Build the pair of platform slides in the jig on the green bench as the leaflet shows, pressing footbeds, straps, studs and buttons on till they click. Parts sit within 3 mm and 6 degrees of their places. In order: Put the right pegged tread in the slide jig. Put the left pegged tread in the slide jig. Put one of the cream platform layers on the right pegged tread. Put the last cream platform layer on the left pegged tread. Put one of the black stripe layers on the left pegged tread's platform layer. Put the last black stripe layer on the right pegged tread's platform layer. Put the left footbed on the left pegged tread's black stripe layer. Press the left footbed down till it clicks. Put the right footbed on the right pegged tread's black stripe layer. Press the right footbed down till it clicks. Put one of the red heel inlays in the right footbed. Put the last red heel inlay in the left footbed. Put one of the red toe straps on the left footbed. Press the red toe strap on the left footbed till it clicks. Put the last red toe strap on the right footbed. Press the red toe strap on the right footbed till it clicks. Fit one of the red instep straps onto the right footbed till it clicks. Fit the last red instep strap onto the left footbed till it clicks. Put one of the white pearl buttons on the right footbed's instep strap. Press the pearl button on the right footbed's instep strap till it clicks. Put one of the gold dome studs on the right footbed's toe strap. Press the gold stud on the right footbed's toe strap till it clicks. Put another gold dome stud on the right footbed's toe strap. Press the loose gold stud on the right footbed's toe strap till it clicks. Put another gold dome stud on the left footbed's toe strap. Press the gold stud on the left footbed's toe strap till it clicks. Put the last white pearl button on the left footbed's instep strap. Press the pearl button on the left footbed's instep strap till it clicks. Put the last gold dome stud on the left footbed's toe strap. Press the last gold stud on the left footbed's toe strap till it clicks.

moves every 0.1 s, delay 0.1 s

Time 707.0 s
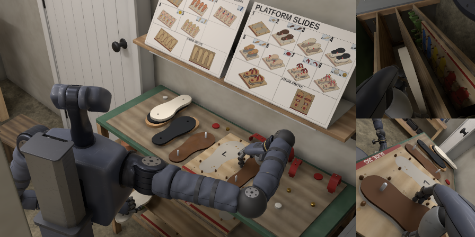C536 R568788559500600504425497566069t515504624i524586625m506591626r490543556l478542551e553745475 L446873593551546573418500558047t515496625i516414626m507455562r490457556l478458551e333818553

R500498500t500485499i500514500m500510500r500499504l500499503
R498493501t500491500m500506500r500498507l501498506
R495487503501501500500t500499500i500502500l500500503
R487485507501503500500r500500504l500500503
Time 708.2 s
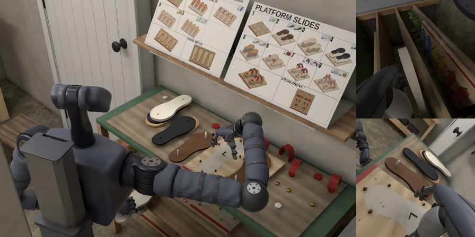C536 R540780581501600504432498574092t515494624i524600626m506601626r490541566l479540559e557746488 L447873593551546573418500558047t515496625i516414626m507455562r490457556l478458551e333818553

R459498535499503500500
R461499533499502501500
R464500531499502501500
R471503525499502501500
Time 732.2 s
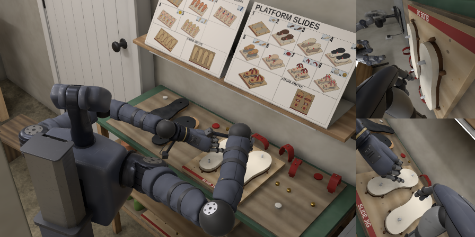C536 R550761544499600501524500597094t515492624i523602625m506601625r490540566l479539559e527725444 L530777586556556562425502566064t514507624i515400625m507456572r490459564l478461557e419751619

R486508536504489502500 L454491527487484510500e471472517
R483511544504486503500 L454493528487484509500r500500501l500500502e467483517
R480513550504484503500 L453494528487484508500r500500501e465492516
R479513553505484504500 L454494529486484507500e464494514
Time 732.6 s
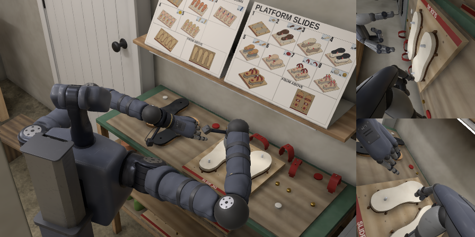C536 R543765560495600505506495600094t515493624i523601625m506601625r490540566l479539559e542731458 L509775598533573560412501547063t515506624i515400625m506457574r490459565l478461559e405743627

R479513553505484504500 L454494529486484506500
R479514553504484504500 L453494528485484506500e461505511
R479514553504484505500 L453494528485484505500
R479514553504484505500 L453495530485484504500
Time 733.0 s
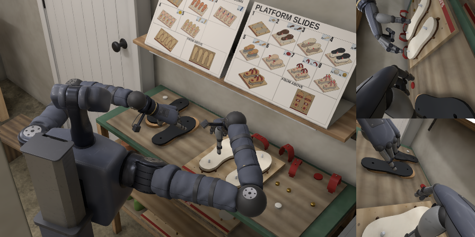C536 R534771584486599509482489598094t515493624i523601625m506601625r490540566l479539559e556747483 L488772609513587548403501525063t515506624i515400625m506457574r490459566l478461560e387744632

R479513553503484505500 L452495530484483503500
R479510552502484504500 L451495530484483502500
R479507552500484503500 L452496530485484501500
R478504551499485501500 L452496529485484500500
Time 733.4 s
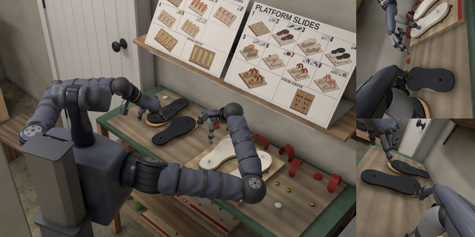C536 R525776607477597508460483590094t515493624i523601625m506601625r490540566l479539559e557762513 L467770622501596528400501500063t515506624i515400625m506457574r490459566l478461560e367746633

R477503550498486500500 L452495529485485499500
R475504548499488498500 L456495526486486499500
R472506546500491496500 L463497522488488499500
R468508546500494494500e477495550 L473498516492491499500e473500491
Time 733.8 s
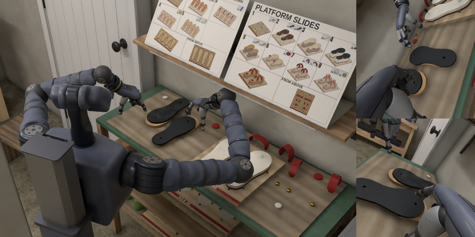C536 R514778628477597500442486580094t515493624i523601625m506601625r490540566l479539559e549765541 L447769633499600507402500478063t515506624i515400625m506457574r490459566l478461560e348749629

R465509547501495493500e474492548 L482498511495494499500
R462507546502497491500 L491499506497497499500
R462505543502499490500
R466503537501500490500
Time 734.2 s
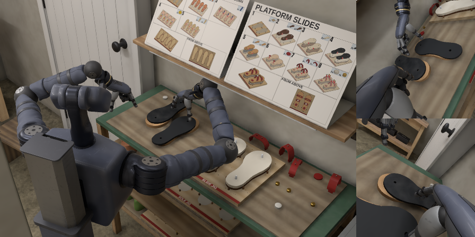C536 R499782648488599499436493576094t515493624i523602625m506601625r490540566l479539559e536761561 L441768636500600500404500471063t515506624i515400625m506457574r490459566l478461560e343749627

R473504530501500491500
R482507520501500494500
R491509511501501497500
R497507504
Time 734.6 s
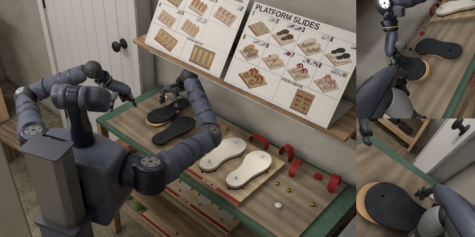C536 R489785660499600499435500576094t515493624i523602625m506601625r490540566l479539559e527758571 L441768636500600500404500471063t515506624i515400625m506457574r490459566l478461560e343749627

R499503500501500499500
R500500499
hold
hold
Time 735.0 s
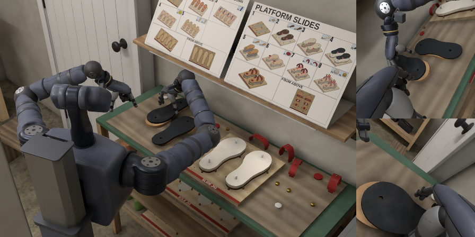C536 R489786660501600500435500576094t515493624i523601625m506601625r490540566l479539559e527758570 L441768636500600500404500471063t515506624i515400625m506457574r490459566l478461560e343749627

R499500500
R498501500500499501500
R497502500
R498504501
R499505500
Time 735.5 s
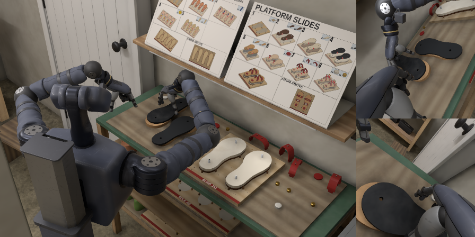C536 R488786660500600500434500575094t515493624i523602625m506601625r490540566l479539559e527759571 L441768636500600500404500471063t515506624i515400625m506457574r490459566l478461560e343749627

R500506500
R500505500
R500505500t500503500i500496500m500496500
R500504500t500511500i500488500m500488500
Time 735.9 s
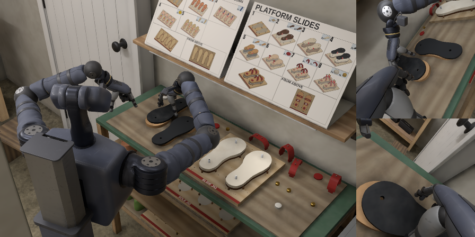C536 R488789660500600500434500575094t515493624i523601625m506601625r490540566l479539559e527760570 L441768636500600500404500471063t515506624i515400625m506457574r490459566l478461560e343749627

Rt500511500m500488500
Rt500503500i500501500m500499500
Rt501506501i500499501m501500500r500500499l500500499
Rt501514502i500493501m500496500r500500497l500500497
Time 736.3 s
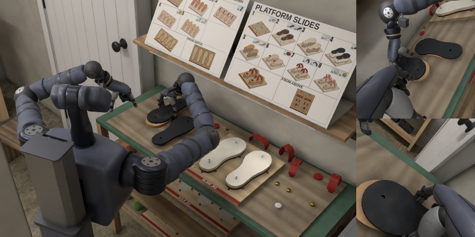C536 R488790661500600500434500575080t515499625i524595626m506593625r490540566l479539559e527761570 L441768636500600500404500471063t515506624i515400625m506457574r490459566l478461560e343749627

Rt501520501i500489501m500491500l501500497
Rr500500497
Rt501520499i499488500m500491499r500500497l501501498
Rl501500498
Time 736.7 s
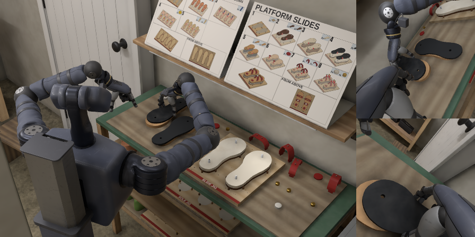C536 R488790660500600500434500575072t515505625i524593626m507590625r490540562l479540556e527761570 L441768636500600500404500471063t515506624i515400625m506457574r490459566l478461560e343749627

Ri499488500m500491499r500500497l500500498
Rt501520499i499487500m500490499r500500497l500500498
hold
Rt501518499i500489500r500501497l500501498
Rt501514499i500491500m500494499
R500497499t500511500i500493501m500495500
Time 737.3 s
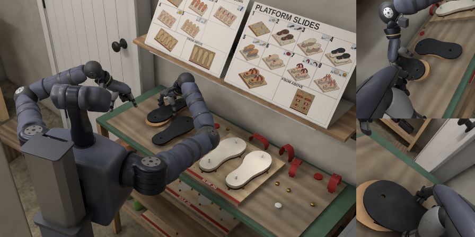C536 R488790661500600500434500575068t515506625i524591625m507588625r490540558l479540553e527761570 L441768636500600500404500471063t515506624i515400625m506457574r490459566l478461560e343749627

R500492497501503500500t500510500m500496500r499501499l500501499
R501488495502508500500t500509500i499494500m500497500
R503488489503515500500t500508500r500501499l500501499e519496484
R505489484505522501500t501507500i499495500m500498500r500502499
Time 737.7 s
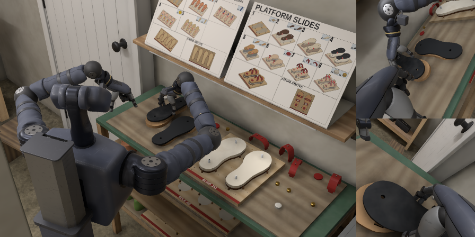C536 R488786659500600502441498581069t515505625i524591626m507588625r490541557l478541551e531759567 L441768636500600500404500471063t515506624i515400625m506457574r490459566l478461560e343749627

R508490479505528500500
R510492476504532500500
R513492474503533500500t500507500
R517492473501532500500
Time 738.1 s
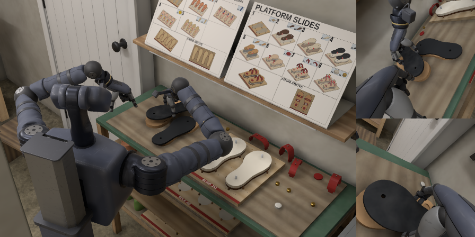C536 R492782650502600509480492598070t515505625i523591625m507588625r490543556l478541551e540759557 L441768636500600500404500471063t515506624i515400625m506457574r490459566l478461560e343749627

R520492472499532501500i500495500
R522493471498532501500
R523494471498531501500
R522495471498531501500
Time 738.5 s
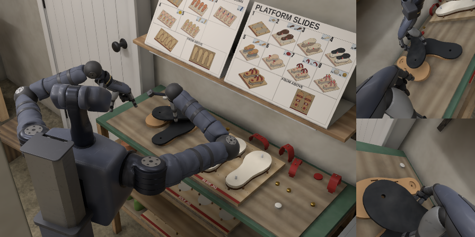C536 R501779637505600507527492596071t515504625i524591625m507588625r490543556l478541551e544758552 L441768636500600500404500471063t515506624i515400625m506457574r490459566l478461560e343749627

R522496471498532501500e504494496
R521497472499532501500e505489495
R522498472499532501500e506479494 L500499500
R522497471499532501500e506471494
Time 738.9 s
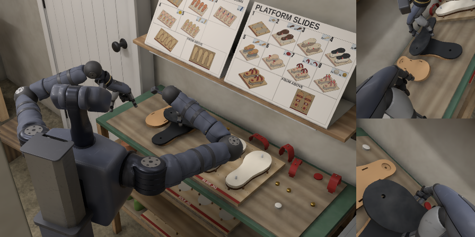C536 R510778625506600504568493573071t515504625i524591625m507588625r490543556l478541551e547753549 L441768636500600500404500471063t515506624i515400625m506457574r490459566l478461560e343748627

R522497471498532501500
R522497471498532501500e505465491 Le500501500
R523498471499532501500e505449486
R524496470500532501500e503450483
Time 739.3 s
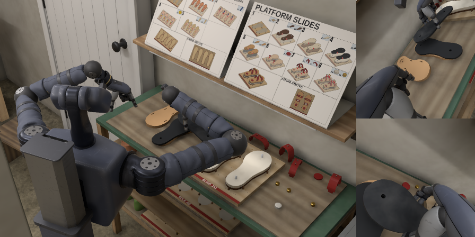C536 R520777612506600502594494534071t515504625i524591625m507588625r490543556l478541551e549737544 L441768637500600500404500471063t515506624i515400625m506457574r490459566l478461560e343749627

R522497469500532501500e501461484
R522496470500532501500e499466485
R522497471500532501500e499470484
R522498472500532501500e499475484
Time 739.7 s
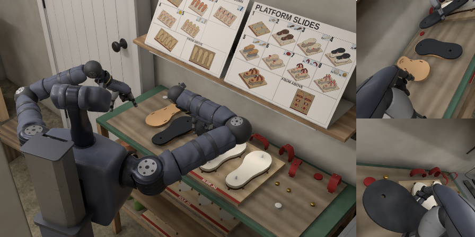C536 R530776599505600501599495487071t515504625i524591625m507588625r490543556l478541551e550723537 L441768636500600500404500471063t515506624i515400625m506457574r490459566l478461560e343749627

R522500473500532502500m500498500e499480485
R522502475500532502500e499482485
R520503479500529502500e498484488
R516504484500524502500e499491491
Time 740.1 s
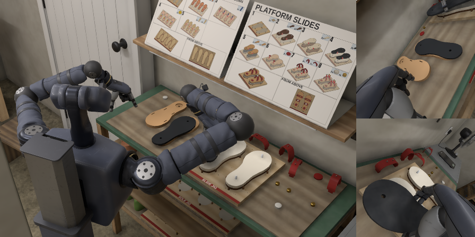C536 R539776587503600500582498443071t515504625i524591625m507588625r490543556l478541551e549715530 L441768636500600500404500471063t515506624i515400625m506457574r490459566l478461560e343749627

R512504489500518502500e501498494
R508504493500512501500e503503496
R504502496500506501500
hold
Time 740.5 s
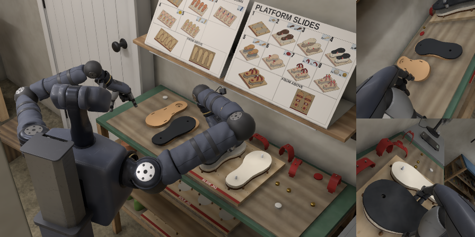C536 R544778583500600500566500425071t515504625i524591625m507588625r490543556l478541551e550715528 L441768636500600500404500471063t515506624i515400625m506457574r490459566l478461560e343749627

hold
hold
R500501500498500501500
R500502499496501503500e496496505
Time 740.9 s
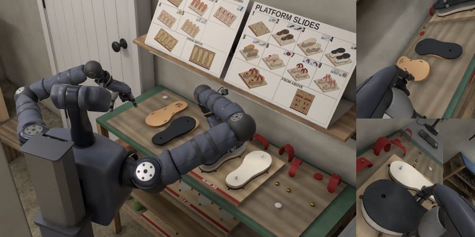C536 R543778583500600500565500424071t515504625i524591625m507588625r490543556l478541551e550715529 L441768636500600500404500471063t515506624i515400625m506457574r490459566l478461560e343749627

R500503499
R500502500499500501500e497495502
R500504500e498497503
R500506500t502508500e499499503
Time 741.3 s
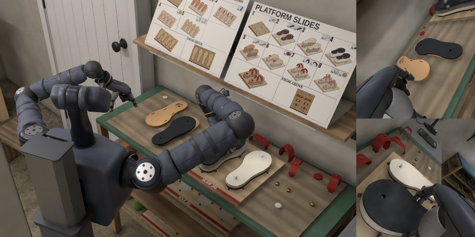C536 R543780582497600496565499424071t515504625i524591625m507588625r490543556l478541551e549713530 L441768636500600500404500471063t515506624i515400625m506457574r490459566l478461560e343749627

R500508500
R500507500
R499506500
R499505500
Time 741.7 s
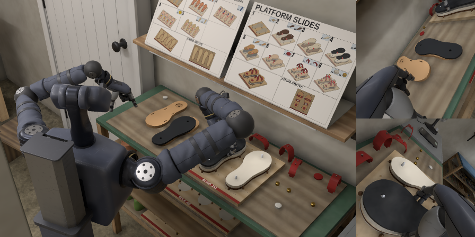C536 R543783582497600496565499424071t516504624i524591625m507588625r490543556l478541551e549714531 L441768636500600500404500471063t515506624i515400625m506457574r490459566l478461560e343749627

hold
Rt500507501
hold
hold
R500499500t500506500i499496500m500498499
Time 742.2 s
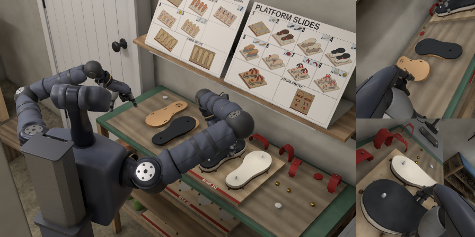C536 R543784583497600496565499424071t515504625i524591625m507588625r490543556l478541551e549715531 L441768636500600500404500471063t515506624i515400625m506457574r490459566l478461560e343749627

Rt500502500i500499500m500499500
Rt500499500i500501500m500501500
Rt500498500i500502500m500502500
Rt500497500i500503500m500504500
R500498500t500496500i500504500m500505500
R497493500499499498500t500492500i500507500m500510500r500498504l500500503
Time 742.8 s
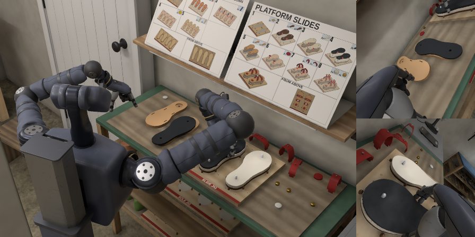C536 R543783583497600496565499424079t515500625i524595625m507592625r490543556l478541551e549714531 L441768636500600500404500471063t515506624i515400625m506457574r490459566l478461560e343749627

R494487500499498496500t500495500i500503500m500505500r500499503l500499503
R487486504499496494500t500495500i500504501m500506500r500498507l501498506
R480489509499494493500l500499504
R474493520500495496500r500500504l500500503e478481526
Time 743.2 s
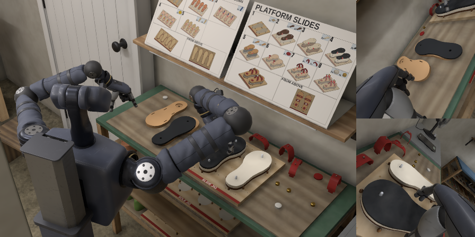C536 R538778584505600495569493428093t515493625i524602626m507600625r490541562l479540556e546711535 L441768636500600500404500471063t515506624i515400625m506457574r490459566l478461560e343749627

R471495531501498501500r500500502l500500502e473482532
R466498537502499503500t500499500r500500502e474492536
R462502539502498503500e475500538
R459504541502497503500r500500502l500500501e466496539
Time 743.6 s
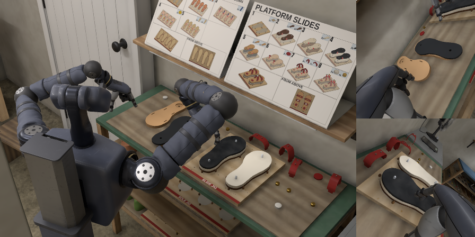C536 R524777599503600497571495430094t515492624i524601626m507601625r490541565l478540558e534706550 L441768636500600500404500471063t515506624i515400625m506457574r490459566l478461560e343749627

R456506542503497503500e460496539
R455507541503497502500e462503536
R458508538502496502500l501499501
R466509531
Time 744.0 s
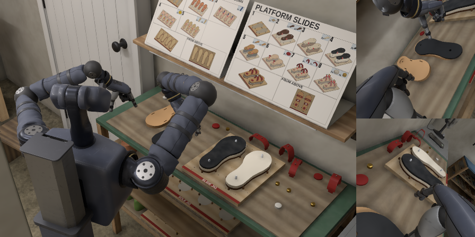C536 R505780617500600500575500434094t515492624i524601626m507601625r490541566l478540559e518708567 L441768636500600500404500471063t515506624i515400625m506457574r490459566l478461560e343749627

R475509523
R485511514500500500500
R493512507
R498508502
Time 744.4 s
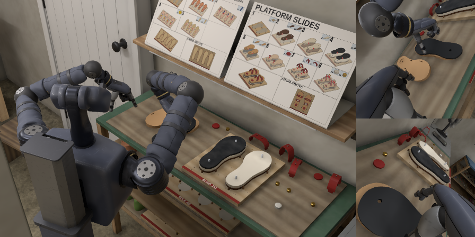C536 R497785625500600499575500434094t515492624i524601626m507601625r490541566l479539560e510713574 L441768636500600500404500471063t515506624i515400625m506457574r490459566l478461560e343749627

hold
hold
hold
R500503500
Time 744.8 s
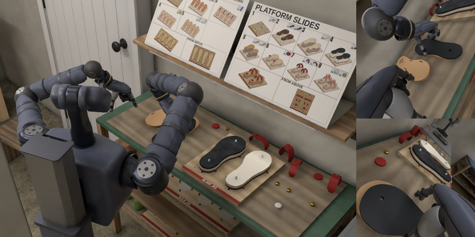C536 R497786625500600500575500434094t515492624i524601626m507601625r490541566l479539560e510713574 L441768636500600500404500471063t515506624i515400625m506457574r490459566l478461560e343749627

R500506499
R500508499
R501507500t500504500i500499500m500496500
R500506500t500512500i500491500m500488500
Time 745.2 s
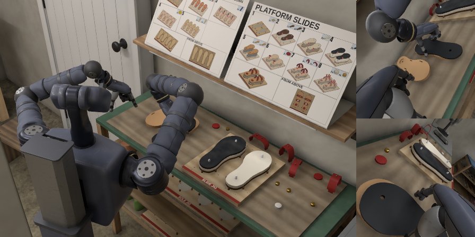C536 R497789625500600500575500434093t515493624i524600626m507600625r490541566l479539560e511715575 L441768636500600500404500471063t515506624i515400625m506457574r490459566l478461560e343749627

R500504500i500492499
Rt500508500m500495500
Rt500501500i500505499
Rt500508501i500500501m500497500r500500498l500500499
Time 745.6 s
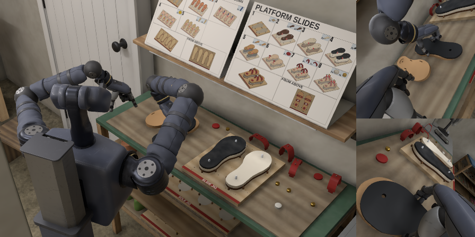C536 R497790625500600500575500434078t515501624i524596625m507591625r490541566l479539560e511715575 L441768636500600500404500471063t515506624i515400625m506457574r490459566l478461560e343749627

Rt501516501i499494502m499492499r500500497l500500497
Rt501522500i499490502m499489499l501500497
Rr500500497
Rt501521499i500491501m500488499r500500497l501501497
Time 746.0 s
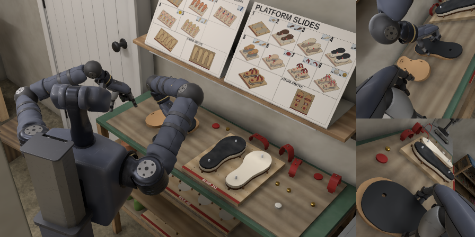C536 R497790625500600500575500434073t515505625i523595626m506589625r490540563l479539557e511715575 L441768636500600500404500471063t515506624i515400625m506457574r490459566l478461560e343749627

hold
Ri500491501r500500497
Rt500520498i500491500m500488498r500500497l500500498
Rt500518499i500492500m500490499l500500498
R500499499t500514499i500495500m500492499r500501497l500500498
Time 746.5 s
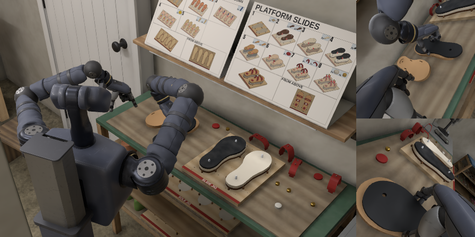C536 R497790625500600500575500434069t515507625i524593626m506587625r490540559l479540554e511715575 L441768636500600500404500471063t515506624i515400625m506457574r490459566l478461560e343749627

R500497499t500512499i500496500m500493499l500501498
R502491498t500510499i500498500m500494499
R505485496t500508500m500495499r499501499e502488493
R512483489501499500500t500507500l500501499
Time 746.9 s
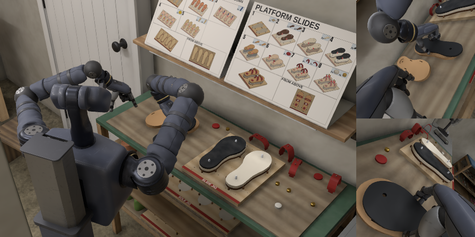C536 R498787624500600500575500434068t515507624i524593626m506587625r490541557l479541551e511713573 L441768636500600500404500471063t515506624i515400625m506457574r490459566l478461560e343749627

R520485481m500495500r499501499
R530487471501499500500t500507500i500499500m500496500r500501499
R539488464
R544489459500499499500t500506500e537486458
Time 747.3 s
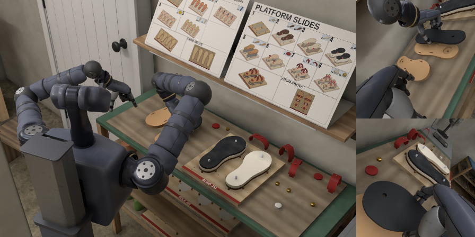C536 R508781614500600501576501435069t515506624i524593626m506588625r490542556l478542551e524706561 L441768636500600500404500471063t515506624i515400625m506457574r490459566l478461560e343749627

R545489458t500509500i500495500m500493499e534488455
R544490459e532493453
R543492460e530498453
R543494460499499499500e527501452
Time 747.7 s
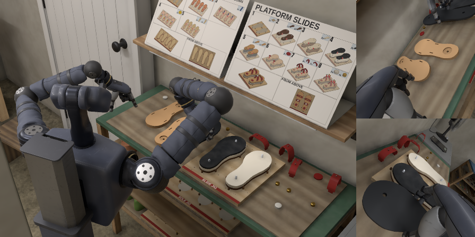C536 R527777596500600502577501436069t515506624i524593625m506587625r490543556l478542551e538703540 L441768636500600500404500471063t515506624i515400625m506457574r490459566l478461560e343749627

R542495460e525505452
R541497460499499499500e523509450
R542498460e520513449
R543500459500499498500
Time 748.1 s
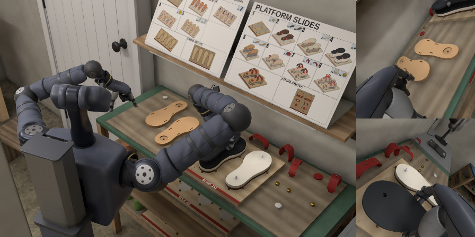C536 R545775579501600501578500437069t515506624i524592625m506587625r490543556l478542551e548707518 L441768636500600500404500471063t515506624i515400625m506457574r490459566l478461560e343749627

R543501460e519532448
R539502466499501500500e516537457
R534504473498503501500e511535468
R525506482498503501500
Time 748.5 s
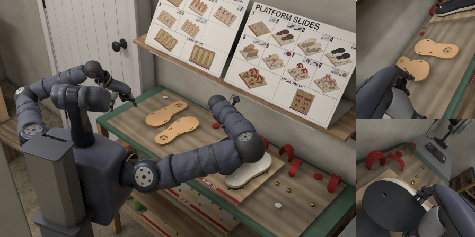C536 R563776563501600501578500437069t515506624i524592625m506587625r490543556l478542551e555721498 L441768636500600500404500471063t515506624i515400625m506457574r490459566l478461560e343749627

R515507490
R506504496499501500500
hold
R500500500
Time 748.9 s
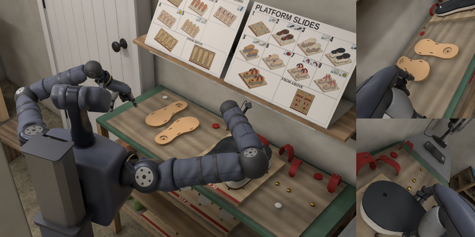C536 R568778559499600500576500435069t515506624i524592625m506587625r490543556l478542551e556725496 L441768636500600500404500471063t515506624i515400625m506457574r490459566l478461560e343749627

hold
Rt500509500i499497501m500494500
R500501500500501500500
R499502500499502501500
R499503500i500497500
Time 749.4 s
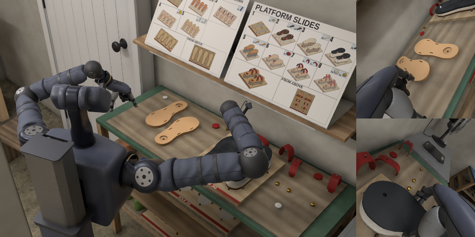C536 R568779559500600499576500435069t515506624i523593626m506587625r490543556l478542551e556724496 L441768636500600500404500471063t515506624i515400625m506457574r490459566l478461560e343749627

R500503500
R500504500
R500506500
R500507500e502507500
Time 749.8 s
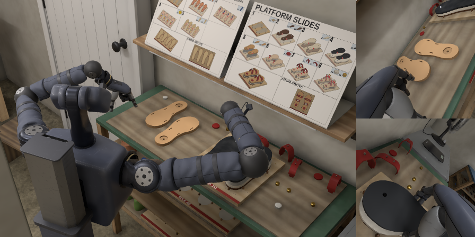C536 R568780559499600499575500434069t515506624i523593626m506587625r490543556l478542551e556725497 L441768636500600500404500471063t515506624i515400625m506457574r490459566l478461560e343749627

R500507499e502508500
R500507499e501505500
R500506500e501503500
hold
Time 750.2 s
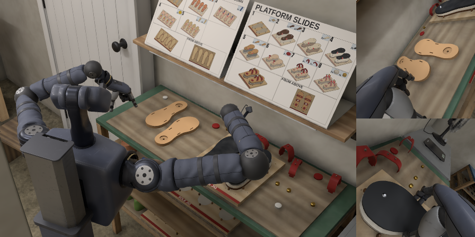C536 R568783558499600499575500434069t515506624i523592626m506587625r490543556l478542551e557727497 L441768636500600500404500471063t515506624i515400625m506457574r490459566l478461560e343749627

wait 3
R500499500t500504500i500499500m500497500
Rt500499500i500499500m500499500
Rt500498500i500502500m500502500
R500499500t500498500i500503500m500503500
